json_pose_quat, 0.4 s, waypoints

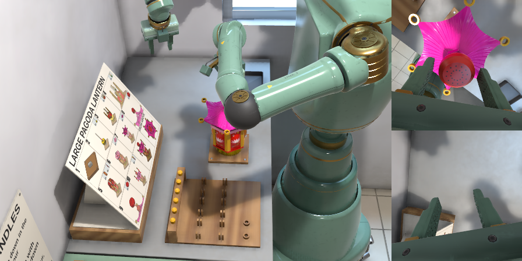R 538 -198 264, 6 -26 -96, -97 -22 0, 50. L 342 30 234, 2 -1 -100, 34 -94 1, 66. Base. Camera 474 1182 1220, -2 -72 -70, -100 7 -5
{"right": {"position": [0.538, -0.198, 0.264], "rotation": [0.085, 0.775, -0.617, 0.105], "gripper": 0.050}, "left": {"position": [0.342, 0.030, 0.234], "rotation": [0.006, 0.985, 0.172, 0.007], "gripper": 0.066}, "base": [0.000, 0.000, 0.000]}

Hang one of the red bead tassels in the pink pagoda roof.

{"right": {"rotation": [0.088, 0.779, -0.611, 0.108]}, "left": {"position": [0.341, 0.030, 0.245], "rotation": [0.001, 0.986, 0.168, 0.002]}, "base": [0.000, 0.000, 0.001]}
